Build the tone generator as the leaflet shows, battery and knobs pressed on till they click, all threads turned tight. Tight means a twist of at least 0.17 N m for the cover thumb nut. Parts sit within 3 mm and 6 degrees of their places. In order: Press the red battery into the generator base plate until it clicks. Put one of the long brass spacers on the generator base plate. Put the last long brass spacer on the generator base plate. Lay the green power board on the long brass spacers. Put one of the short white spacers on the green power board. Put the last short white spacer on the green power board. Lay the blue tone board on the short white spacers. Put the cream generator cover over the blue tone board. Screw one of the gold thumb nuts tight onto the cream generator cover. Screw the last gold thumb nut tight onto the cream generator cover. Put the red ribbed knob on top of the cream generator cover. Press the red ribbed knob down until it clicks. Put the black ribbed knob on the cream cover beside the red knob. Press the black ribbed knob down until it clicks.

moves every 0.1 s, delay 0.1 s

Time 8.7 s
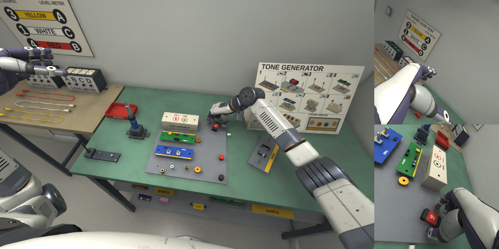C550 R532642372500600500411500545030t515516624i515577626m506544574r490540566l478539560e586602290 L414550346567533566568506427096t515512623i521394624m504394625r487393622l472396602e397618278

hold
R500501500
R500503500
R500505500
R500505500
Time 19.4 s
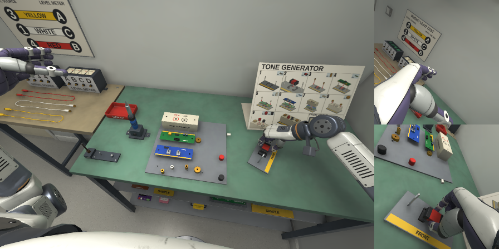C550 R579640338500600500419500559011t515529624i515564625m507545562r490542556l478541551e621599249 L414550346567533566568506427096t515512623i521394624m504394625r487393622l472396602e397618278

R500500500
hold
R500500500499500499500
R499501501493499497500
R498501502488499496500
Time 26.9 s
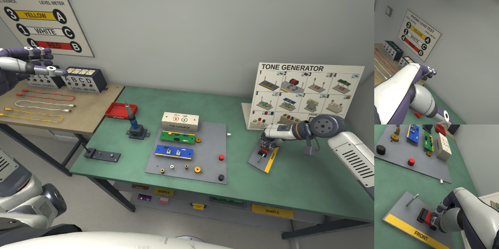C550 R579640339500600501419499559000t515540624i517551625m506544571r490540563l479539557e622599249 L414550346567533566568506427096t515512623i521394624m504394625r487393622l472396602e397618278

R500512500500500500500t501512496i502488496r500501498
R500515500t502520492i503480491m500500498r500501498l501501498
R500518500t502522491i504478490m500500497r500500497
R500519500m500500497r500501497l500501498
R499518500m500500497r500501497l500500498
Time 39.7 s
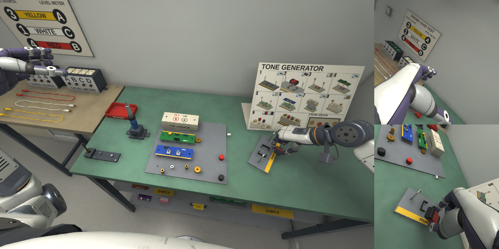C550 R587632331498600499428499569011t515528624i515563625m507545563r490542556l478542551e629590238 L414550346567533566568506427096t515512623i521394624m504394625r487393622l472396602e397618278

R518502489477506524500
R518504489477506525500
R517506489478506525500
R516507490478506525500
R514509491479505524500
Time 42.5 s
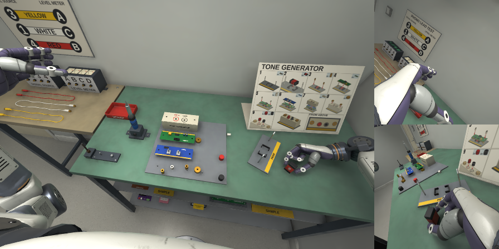C550 R599643319433556451441500581019t515522624i515569626m507545564r490543556l478542551e620600250 L414550346567533566568506427096t515512623i521394624m504394625r487393622l472396602e397618278

Rm500499507r500499503l501498504
R500499499501500499500m500500505r500500502l501499504
R500498499504500495500m500501503r500500502l501499504
R499496499507500491500m500500502r500500502
R498494499510500486500r500500502
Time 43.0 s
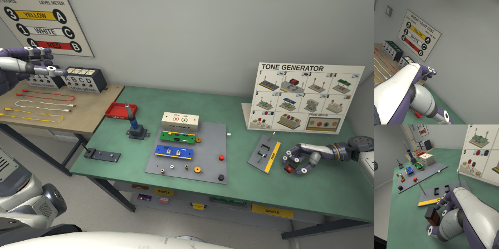C550 R599643319435559452441500581023t515520624i515574626m507543573r490541562l479539558e621600249 L414550346567533566568506427096t515512623i521394624m504394625r487393622l472396602e397618278

R497494498513500482500r500500502
R497494497516500479500r500500502l500500501
R497494496518500477500r500500502
R496495496518500476500e517473468
R496496496518500476500
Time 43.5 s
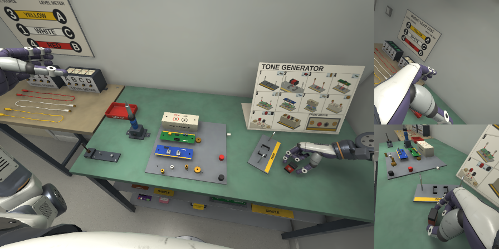C550 R599641318459586470441500581023t515520624i515574626m507543574r490541565l479539560e628593235 L414550346567533566568506427096t515512623i521394624m504394625r487393622l472396602e397618278

R496498497518499476500
R495499497518499476500
R495500497518500476500
R495500496518500476500
R495501496518499477500
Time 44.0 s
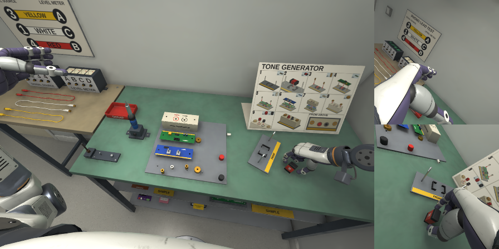C550 R598640318502600500441501581023t515520624i515574626m507543574r490541566l479539560e634577222 L414550346567533566568506427096t515512623i521394624m504394625r487393622l472396602e397618278

R494503497518499477500e496508483
R495504497518499477500e487531479
R498505497517500477500e482540476
R499504498516500479500e480538478
R499504499513500483500
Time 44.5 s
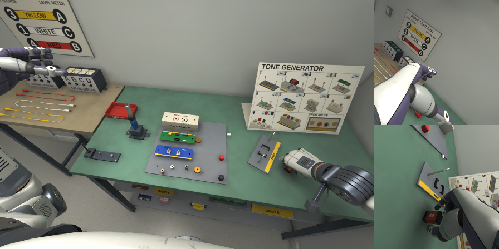C550 R597642317540586530440500580023t515520624i515574626m507543574r490541566l479539560e631583213 L414550346567533566568506427096t515512623i521394624m504394625r487393622l472396602e397618278

R499504499510500487500
R500503499506500491500
hold
hold
hold
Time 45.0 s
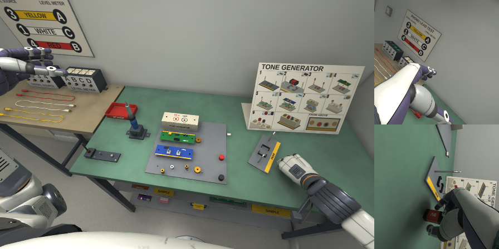C550 R597642317557571542440500580023t515520624i515574626m507543574r490541566l479539560e624595207 L414550346567533566568506427096t515512623i521394624m504394625r487393622l472396602e397618278

R499501501t500505500i500494500
R498501500
Ri500494500
Rt500504500i500494500
Ri500494500
Rt499504500i500493500
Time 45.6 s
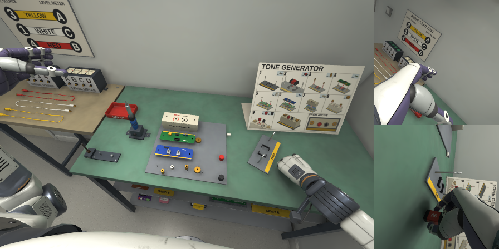C550 R596643317557571542440500580014t515525624i515566626m507543574r490541566l479539560e623595207 L414550346567533566568506427096t515512623i521394624m504394625r487393622l472396602e397618278

Rt500503499i501495498
Rt501511497i502488496m500500498r500500498l500501498
Rt502519494i503482493m500500497r500500497l501500497
R500499500t502521493i503481493m500500497l501500497
R500498500t502521494m500500497r500500497l501501497
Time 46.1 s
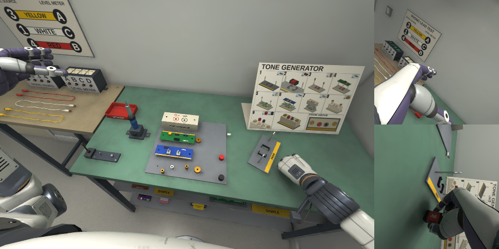C550 R596643317557571542440500580011t515527624i515563625m507543572r490541564l479539558e623595207 L414550346567533566568506427096t515512623i521394624m504394625r487393622l472396602e397618278

R500496500t502520494m500500497r500500497l501500497
R500495501498500503500m500500497r500500497l500500498
R500495501496500506500m500500497r500500497l500500498
R502496502492500510500
R502497501489500514500m500500497r500501497l500501498
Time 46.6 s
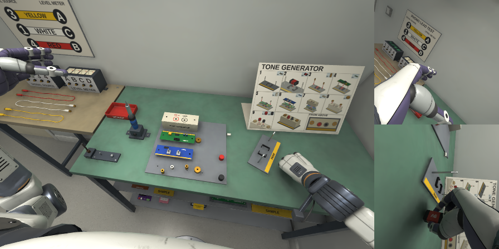C550 R596641317554574540440500580011t515527624i516563625m507543568r490541559l479539554e626592208 L414550346567533566568506427096t515512623i521394624m504394625r487393622l472396602e397618278

R503497502487500518500
R504497502485500520500m500500497l500501498
R505497503484500521500m500501498r499501499l500501499
R505498503483501521500
R504500503483501522500
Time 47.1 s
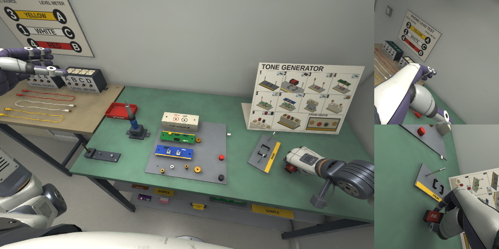C550 R597641317527594520440501580011t515527624i516563625m507544563r490542556l478541551e634576218 L414550346567533566568506427096t515512623i521394624m504394625r487393622l472396602e397618278

R503501503484500523500
R503502503484500523500
R503502503484500522500
R503503503484500522500
R503505503483500522500
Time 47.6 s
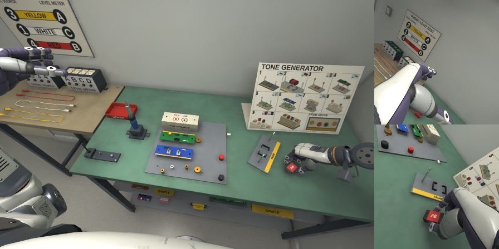C550 R598641318489599491440500580011t515527624i515563625m507544563r490542556l478541551e633582225 L414550346567533566568506427096t515512623i521394624m504394625r487393622l472396602e397618278

R503506503483500522500
R503506503484500521500
R503506503486500518500
R502506502488500515500
R502505501491500512500
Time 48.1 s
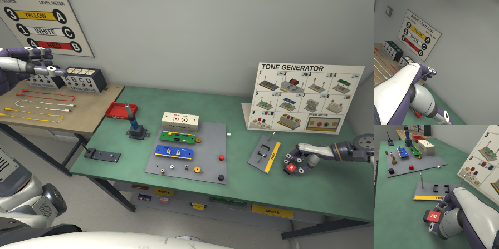C550 R598643318454582466440500580011t515527624i515563625m507544563r490542556l478541551e627594238 L414550346567533566568506427096t515512623i521394624m504394625r487393622l472396602e397618278

R501504501493500508500
R501502501496500504500
hold
hold
hold
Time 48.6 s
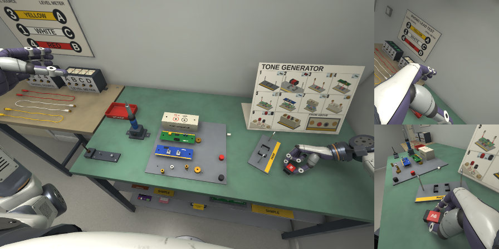C550 R598645319443571458440500580011t515527624i515563625m507544563r490542556l478541551e624598244 L414550346567533566568506427096t515512623i521394624m504394625r487393622l472396602e397618278

R500502500
R500504500
R500505500
R500503500
hold
hold
